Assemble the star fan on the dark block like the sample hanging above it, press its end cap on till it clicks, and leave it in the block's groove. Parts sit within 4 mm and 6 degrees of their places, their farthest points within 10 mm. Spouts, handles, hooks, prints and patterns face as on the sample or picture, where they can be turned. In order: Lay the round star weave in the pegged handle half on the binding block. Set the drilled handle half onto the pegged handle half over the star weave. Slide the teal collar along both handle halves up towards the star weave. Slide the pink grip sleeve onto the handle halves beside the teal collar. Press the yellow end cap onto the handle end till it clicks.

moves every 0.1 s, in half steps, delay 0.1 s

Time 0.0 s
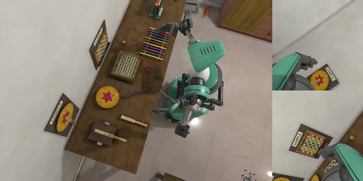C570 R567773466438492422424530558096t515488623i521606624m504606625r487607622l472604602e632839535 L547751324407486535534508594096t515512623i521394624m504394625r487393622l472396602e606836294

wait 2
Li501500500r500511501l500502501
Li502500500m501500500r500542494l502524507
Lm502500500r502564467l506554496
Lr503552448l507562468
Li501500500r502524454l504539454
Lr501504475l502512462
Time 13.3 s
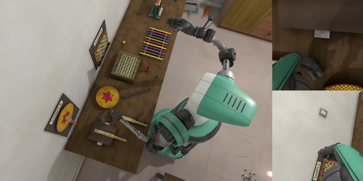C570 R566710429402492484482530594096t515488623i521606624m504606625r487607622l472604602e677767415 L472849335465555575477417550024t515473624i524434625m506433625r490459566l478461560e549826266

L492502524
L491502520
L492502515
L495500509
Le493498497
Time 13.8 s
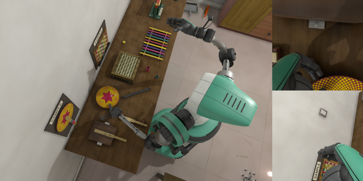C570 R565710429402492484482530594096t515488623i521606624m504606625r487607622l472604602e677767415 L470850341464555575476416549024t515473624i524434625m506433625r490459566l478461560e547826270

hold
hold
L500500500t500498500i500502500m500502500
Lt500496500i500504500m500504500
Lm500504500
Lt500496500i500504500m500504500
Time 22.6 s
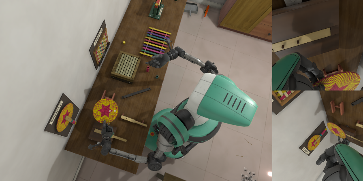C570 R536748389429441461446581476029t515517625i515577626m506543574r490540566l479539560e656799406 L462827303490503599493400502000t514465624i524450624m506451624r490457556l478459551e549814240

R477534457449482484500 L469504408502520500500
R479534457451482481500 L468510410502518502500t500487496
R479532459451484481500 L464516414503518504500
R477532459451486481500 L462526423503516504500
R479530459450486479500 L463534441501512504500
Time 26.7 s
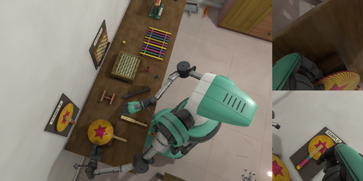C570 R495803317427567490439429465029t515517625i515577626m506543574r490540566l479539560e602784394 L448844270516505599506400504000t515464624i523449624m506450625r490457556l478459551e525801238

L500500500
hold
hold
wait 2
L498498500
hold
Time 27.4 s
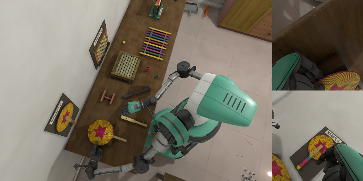C570 R495803317427567490439429465029t515517625i515577626m506543574r490540566l479539560e602784394 L448844270516505599506400504000t515464624i523449624m506450625r490457556l478459551e526802238

hold
hold
L502500502500500502500
L502502502498502502500
L502504500498502502500
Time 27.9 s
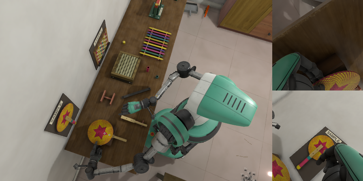C570 R495803317427567490439429465029t515517625i515577626m506543574r490540566l479539560e602784394 L448844270516505599507400504000t515464624i523449624m506450625r490457556l478459551e526802238

L500502498498500502500
L502502500
L502502502498500502500
L502502502
L500502502
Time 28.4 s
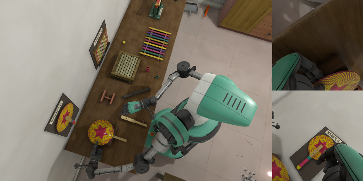C570 R495803317427567490439429465029t515517625i515577626m506543574r490540566l479539560e602784394 L449845270516507598509401506000t515464624i523449624m506450625r490457556l478459551e526802238

L500504502
L498506500
L500506500
L500506500
hold
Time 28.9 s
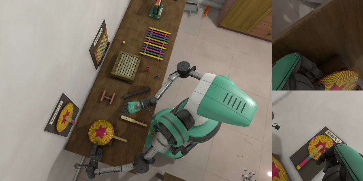C570 R495803317427567490439429464029t515517625i515577626m506543574r490540566l479539560e602784394 L448846270516507598509401506000t515464624i524449624m506452624r490457556l478459551e526802238

Li499503499m500503499
hold
hold
L500496502502496510500
L502492502504494516500
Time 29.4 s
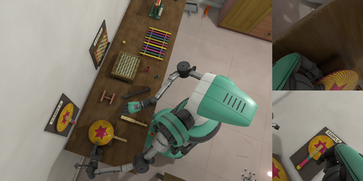C570 R495803317427567490439429464029t515517625i515577626m506543574r490540566l479539560e602784394 L449846270516507598509401506000t515464624i523449625m506452624r490457556l478459551e526802238

L504494501502496514500
L503496504
L501498504498500502500
L499498504498500502500
hold
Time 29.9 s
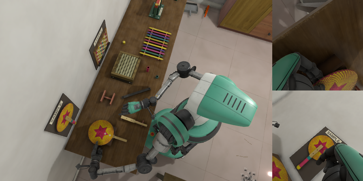C570 R495803317427567490439429464029t515517625i515577626m506543574r490540566l479539560e602784394 L449846270513508599518402505000t515464624i523449625m507451624r490457556l478459551e531804237

L498498502498500502500
L498498500
L500500500
L502502500
L504502501
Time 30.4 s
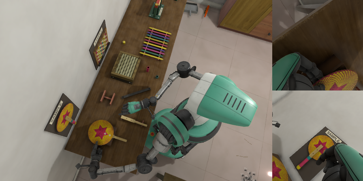C570 R495803317427567490439429465029t515517625i515577626m506543574r490540566l479539560e602784394 L448846270513509599519402506000t515464624i523448625m507451624r490457556l478459551e531804237

hold
L501502504
hold
L500502502m499502500
hold
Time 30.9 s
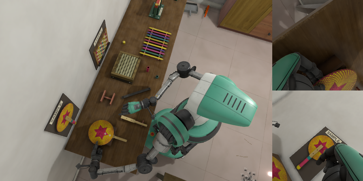C570 R495803317427567490439429464029t515517625i515577626m506543574r490540566l479539560e602784394 L449846270513509599519402506000t515464624i523449625m506452624r490457556l478459551e531805237

hold
hold
L503496504486500502500t500489496i500503499m500501499
L503492504470500505500t500496499i500501500m500501500
L502490500466500505500t500501500i500499500m500499500
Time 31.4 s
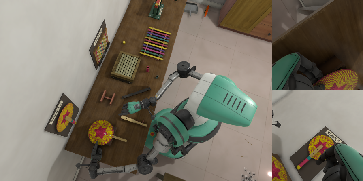C570 R495803317427567490439429464029t515517625i515577626m506543574r490540566l479539560e602784394 L448846270513515598520403513000t515465624i524448625m506452624r490457556l478459551e531804236

L498492490470500505500t500501500i500499500m500499500
L496490476474500504500t500502500i500498500m500498500
L494486464476500504500t500502500i500497500m500498500
L494470460480500503500t500505500i500493500m500493500r500501501l500501501
L496452460484500502500t500506500i500491500m500488500r500503503l501502503
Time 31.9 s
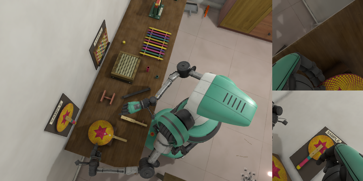C570 R495803317427567490439429465029t515517625i515577626m506543574r490540566l479539560e602784394 L448844264512540591523410537005t515468624i524445625m506449625r490457556l478459551e534800231

L496438462488500502500t500503500i500492500m500489500r500502506l501502505
L495436466492500501500t499500500m500492501r500501504l500501503
L496448474494500499500t500499500r500500503l500500502e494474485
L497464482496500499500t500499500r500499504l500500502e494478487
L498480490
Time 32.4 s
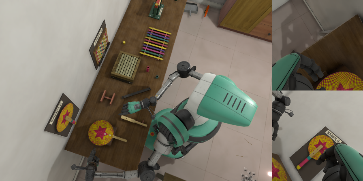C570 R495803317427567490439429465029t515517625i515577626m506543574r490540566l479539560e602784394 L446830255511548587524414545020t515471624i524436625m506436625r490460561l478461556e533794226

Lr500499503
Lr500500502l501500502
hold
R502498502498502500500t500499500i500501500 L502500502500502502500t500503500i500496501m500497500
R512496512492508501500 L507496507501510506500t500509500i500491501m500491500l500500501
R526492524486514502500 L512492512502520510500t500512500i500488500m500488500
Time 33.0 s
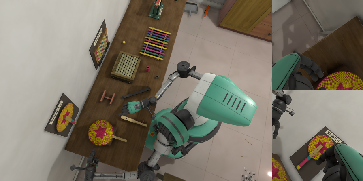C570 R495802317427567490439429465029t515516625i515577626m506543574r490540566l479539560e602785394 L446828254512548587524414545020t515471624i524436625m506435625r490459566l479461559e532792225

R545494540478522501500 L518488522502528514500
R561498551472528502500 L522486527503536518500
R577508563468534503500 L529488532503542522500i500498500
R584516570464540504500e603574498 L534490537502548524500
R586522574462542504500e606564492 L537492541502550526500
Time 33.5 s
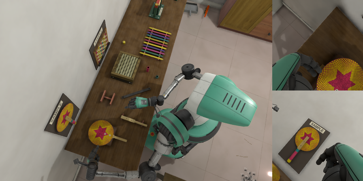C570 R507802328424564492436423494030t515516625i515578625m506543574r490540566l479539560e618799396 L452826260528549582547418533044t515483624i524424625m506423625r490459566l479461559e535794225

R586526574462542504500e605556486 L537494541504550526500
R584532572464542502500e602548480 L536498539504548528500
R580532573464544502500e596536477 L536498539504548528500
R578534573464544504500e589526476 L536498539502550528500
R576536571464544504500e583518475 L539500541502550528500
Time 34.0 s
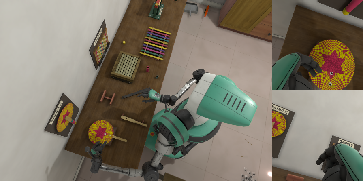C570 R529809348421561501445428543030t515516625i515578625m506543574r490540566l479539560e645812393 L462825270549557566574433503044t515483624i524424625m506423625r490459566l479461559e540797225

R574538572466544501500e575514476 L539502541504548528500
R572538574466546501500e567506477 L536500539504548528500
R570542574466546501500e562502480 L536502539502548528500
R568542574466546503500e558498481 L537502541502548528500
R569546576466546503500e552496484 L539506541502548528500
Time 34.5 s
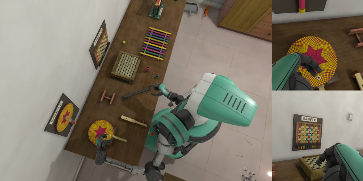C570 R549819368422561513471447580030t515516625i515578625m506543574r490540566l479539560e665815388 L472825280557570543582455466044t515483624i524424625m506423625r490459566l479461559e543799226

R567546579466546503500e548494486 L539506541504548528500
R565548581466546503500e543492489 L541506540504548528500
R561552582466546503500e535490493 L541506540504548528500
R557556582468546503500e527490494 L541508540504548528500
R549556581468544503500 L541508542504550528500
